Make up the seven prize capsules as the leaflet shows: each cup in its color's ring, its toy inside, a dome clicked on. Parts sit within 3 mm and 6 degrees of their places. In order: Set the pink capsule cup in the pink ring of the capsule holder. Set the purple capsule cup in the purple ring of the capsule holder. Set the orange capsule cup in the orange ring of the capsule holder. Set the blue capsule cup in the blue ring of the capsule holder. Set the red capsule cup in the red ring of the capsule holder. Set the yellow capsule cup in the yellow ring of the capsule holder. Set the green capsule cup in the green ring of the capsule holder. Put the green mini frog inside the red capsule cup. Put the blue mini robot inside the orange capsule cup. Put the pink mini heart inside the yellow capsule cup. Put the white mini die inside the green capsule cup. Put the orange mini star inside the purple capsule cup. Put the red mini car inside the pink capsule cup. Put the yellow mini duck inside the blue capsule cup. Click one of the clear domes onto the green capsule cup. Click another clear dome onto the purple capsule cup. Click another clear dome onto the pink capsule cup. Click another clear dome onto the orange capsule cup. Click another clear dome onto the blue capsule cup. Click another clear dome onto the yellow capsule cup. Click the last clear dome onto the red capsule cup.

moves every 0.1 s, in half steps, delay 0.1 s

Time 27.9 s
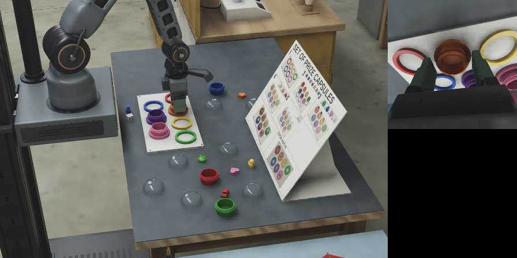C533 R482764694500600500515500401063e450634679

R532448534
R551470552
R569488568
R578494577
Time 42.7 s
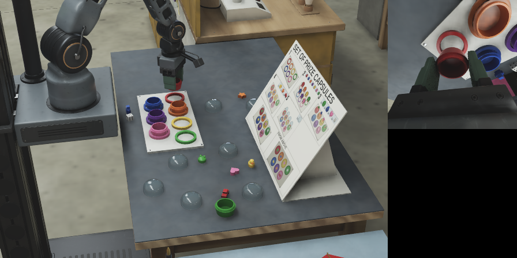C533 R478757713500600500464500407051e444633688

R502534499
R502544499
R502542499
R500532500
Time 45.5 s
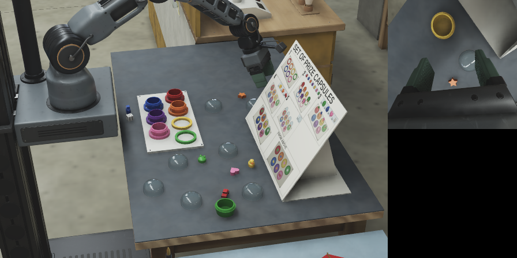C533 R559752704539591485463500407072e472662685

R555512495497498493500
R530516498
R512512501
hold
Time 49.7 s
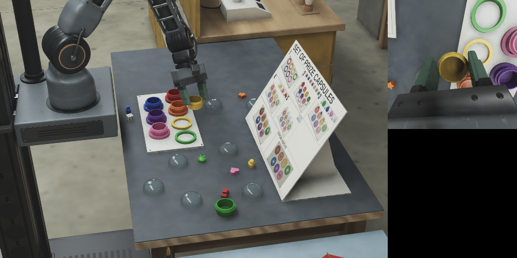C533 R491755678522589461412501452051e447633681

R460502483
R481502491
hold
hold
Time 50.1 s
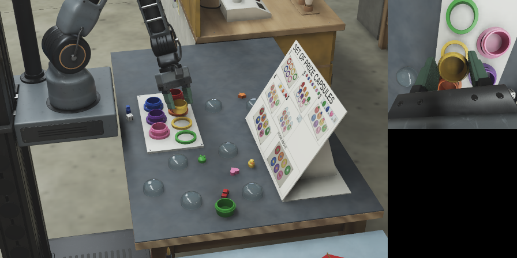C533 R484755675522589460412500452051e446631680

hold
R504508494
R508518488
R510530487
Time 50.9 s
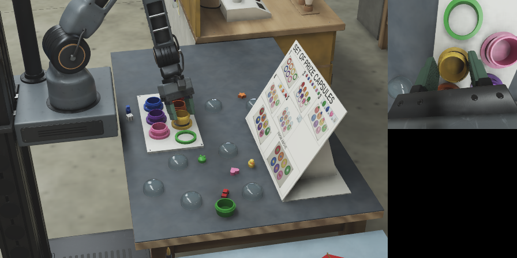C533 R485765672522589460412500452051e454638682

R500512500500500500512
hold
hold
hold
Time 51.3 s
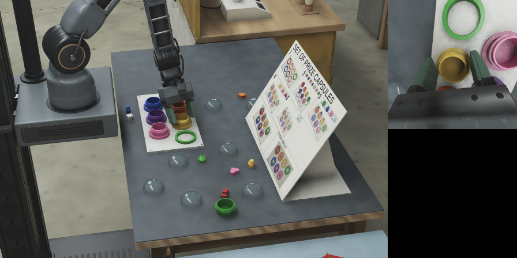C533 R485766672522589460412500452063e455639683

hold
hold
R500482500
R501462497500500500509
R503450483502500499500
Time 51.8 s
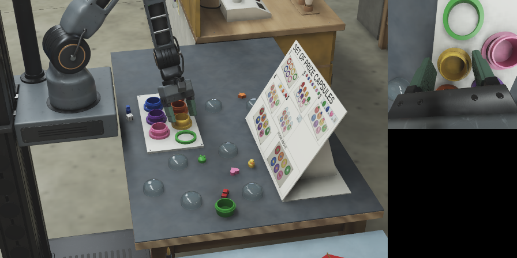C533 R486762672522589460412500452063e452636681

R510448463503498501500
R519458430506496504500
R527474403510496507500
R531488388510496509500
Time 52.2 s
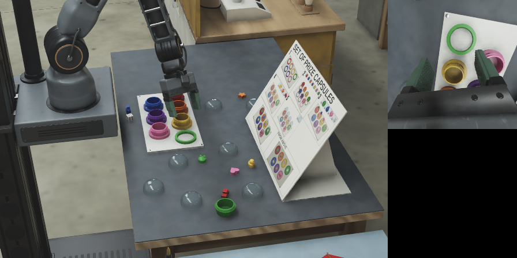C533 R489754658520592465413500450072e447629668

R532496385512496508500
R529500389512494508500
R529500393512494508500
R529500397512494508500
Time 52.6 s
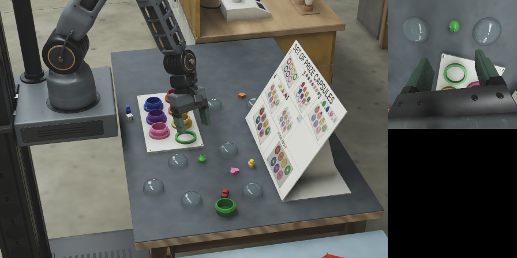C533 R496753634516596475415500447072e449630653

R529500402512494508500
R529500397511492510500
R529498393513492510500
R531498388513492510500
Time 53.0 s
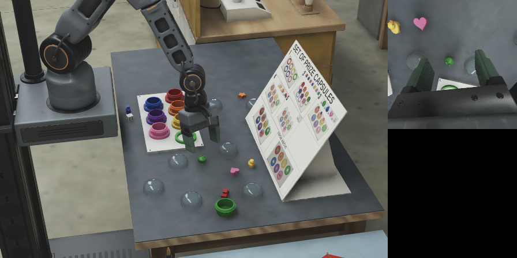C533 R502754611510598485418500443072e451635639

R530500386513492510500
R530502386513494510500
R531500388510494509500
R529502393509494509500
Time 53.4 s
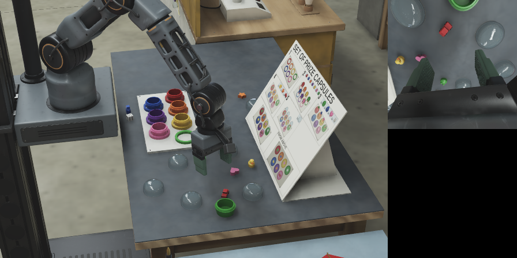C533 R509754587504600496420500439072e455646625

R526506405508496508500
R520510428506498504500
R512514458
R506512480
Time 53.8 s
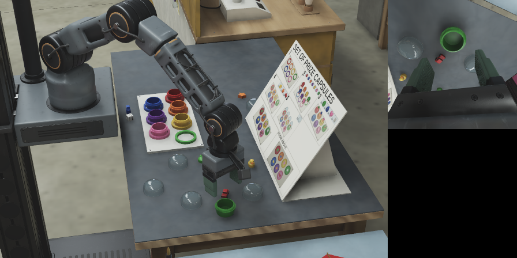C533 R513756571500600501422501438072e459658616

hold
hold
hold
hold
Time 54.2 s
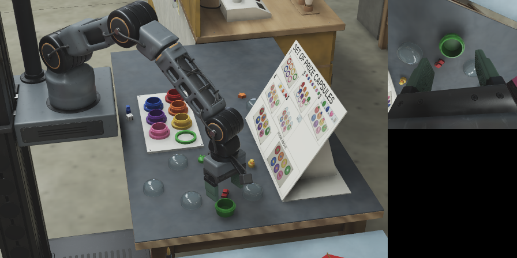C533 R513757570500600500422500438072e459659615

R500512500
R502526499498498501500
R503542501
R503550501500500500500
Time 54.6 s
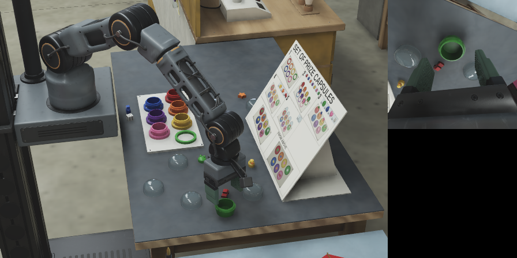C533 R513762570500600500422500437072e460662614

R500546500
R499536498
R500524500
R500514500
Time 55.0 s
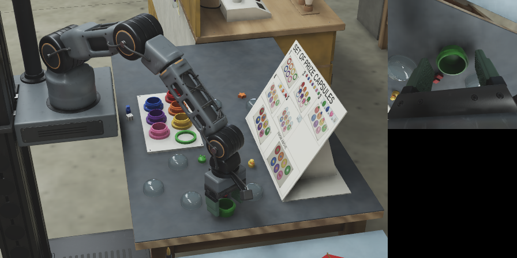C533 R513770570500600500422500437072e462667613

hold
hold
R500500500500500500477
hold
hold
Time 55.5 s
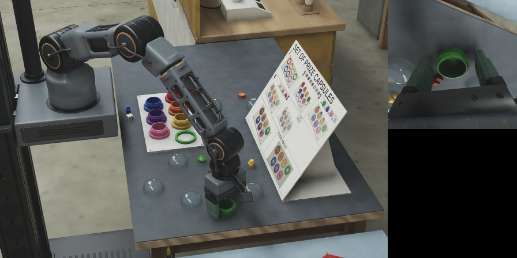C533 R513771570500600500422500437070e462667613

hold
hold
hold
hold
hold
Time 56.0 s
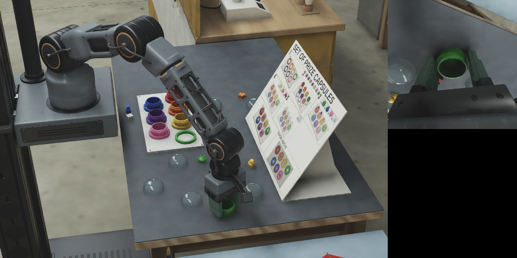C533 R513771570500600500422500437052e462667613

R499484503
R498466505
R495442518
R489432535
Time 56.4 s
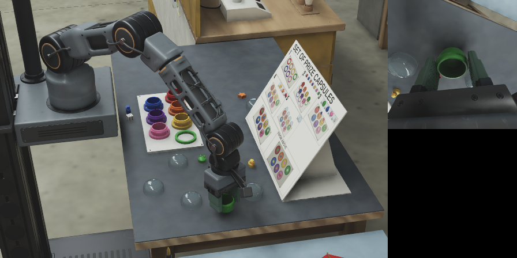C533 R513764571500600500422500437052e461662615

R481440561
R473460586
R468482602
R467494609
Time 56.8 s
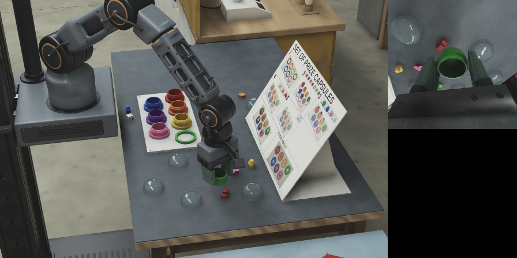C533 R508754589500600500422500437052e456646625

R465500609
R465502609
R465502609
R467500609
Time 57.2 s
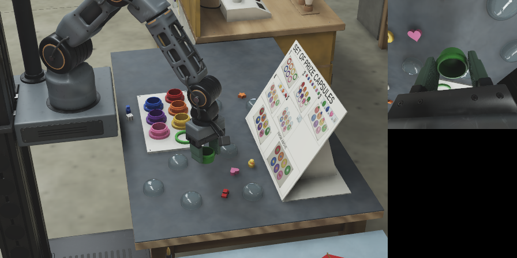C533 R500754612500600499422500437052e453637636

R467500609
R466502611
R467502609
R467502609
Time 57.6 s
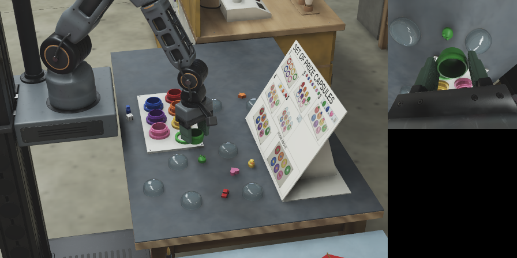C533 R493754636500600499422499437052e450632648

R470506596
R476510579
R485512550
R494514527502500499500
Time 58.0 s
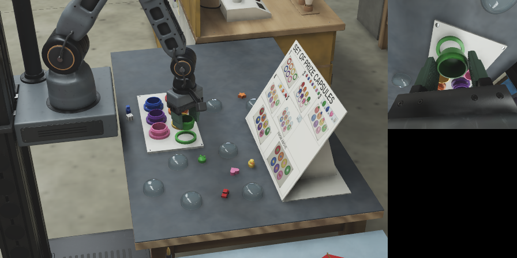C533 R488756653500600499422499437052e449630656

R499510512
hold
R500500500
hold
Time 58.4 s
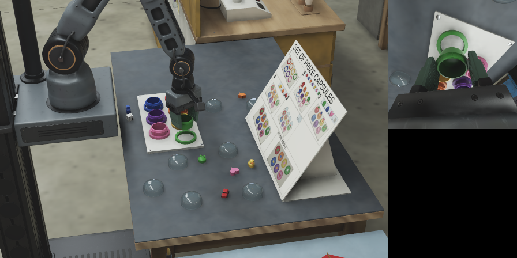C533 R487757654500600500422500437052e450631657

R500504500
R502518499
R502534499
R502542499
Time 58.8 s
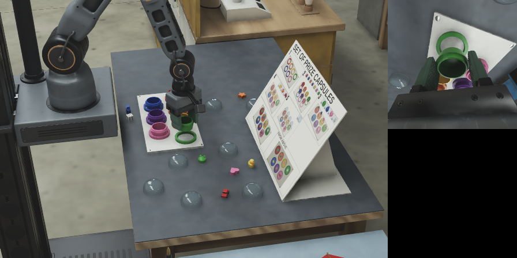C533 R488761654500600500422500437052e453633656

R500542500
R500530500
R500518500500500500511
R500508500
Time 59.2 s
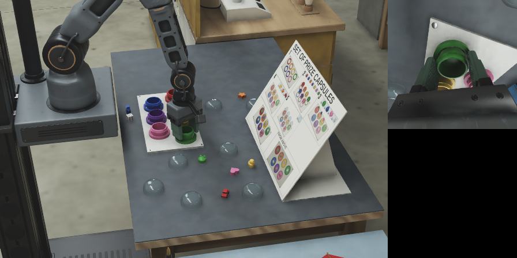C533 R487768654500600500422500437052e459638656

hold
hold
hold
hold
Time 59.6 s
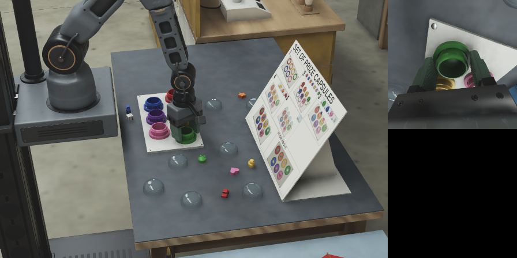C533 R487768654500600500422500437063e459638656

hold
hold
R500482500
R501462497500498500480
R504452485500490500500
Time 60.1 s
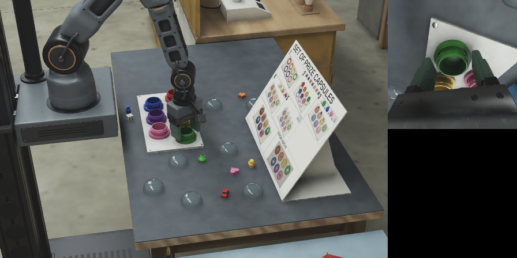C533 R488764654500600500422500437063e456635656

R513456466500478500500
R528474435500460500500
R540490408500444500500
R544500402498444501500
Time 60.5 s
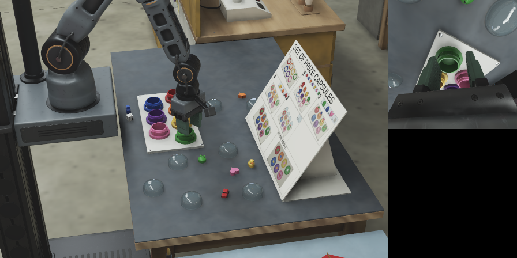C533 R493758641500600501443501418043e453633649

R539502410498450501500
R525506438498466501500
R513512466500482500500
R507510486
